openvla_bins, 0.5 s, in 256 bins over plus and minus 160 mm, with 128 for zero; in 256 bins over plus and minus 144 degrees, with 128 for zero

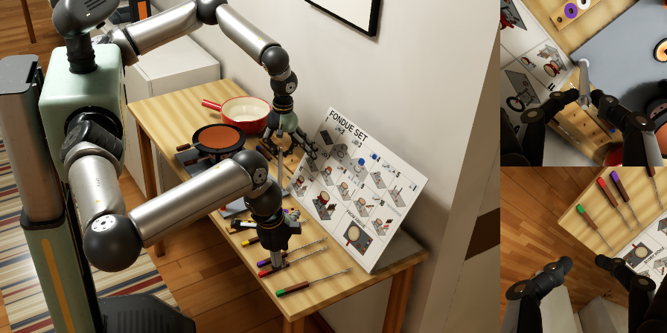R 76 200 1309, 22 60 77, 15 -80 58, 26, tips 0 -23 145, 23 102 129, 0 21 147, -23 103 129. L 94 -45 1727, 0 81 58, -98 -13 17, 12, tips 0 17 145, 23 -102 130, 0 -13 147, -23 -100 132. Base. Camera 1135, -1 -81 -59

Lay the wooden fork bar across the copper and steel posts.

128 128 128 128 128 128 53 128 128 128 128 128 128 128 128 128 128 128 128 127 128 128 128 168 157 0 128 118 123 128 135 134 128 141 119 128 138 135 128 128 128
